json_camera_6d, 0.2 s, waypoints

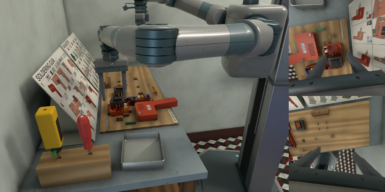R -13 -307 1250, 3 90 43, 13 -43 89, 128. L -129 2 925, 3 91 42, -99 9 -13, 77. Base. Camera 475, -3 -90 -43
{"right": {"position": [-0.013, -0.307, 1.250], "rotation": [-0.991, -0.025, 0.133, 0.131, -0.427, 0.895], "gripper": 0.128}, "left": {"position": [-0.129, 0.002, 0.925], "rotation": [0.150, 0.409, -0.900, -0.988, 0.085, -0.126], "gripper": 0.077}, "base": [0.000, 0.000, 0.000]}

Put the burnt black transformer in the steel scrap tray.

{"right": {"position": [-0.013, -0.307, 1.250], "rotation": [-0.991, -0.025, 0.133, 0.131, -0.427, 0.895], "gripper": 0.128}, "left": {"position": [-0.123, -0.012, 0.959], "rotation": [0.150, 0.418, -0.896, -0.988, 0.095, -0.121], "gripper": 0.077}, "base": [0.000, 0.000, 0.000]}
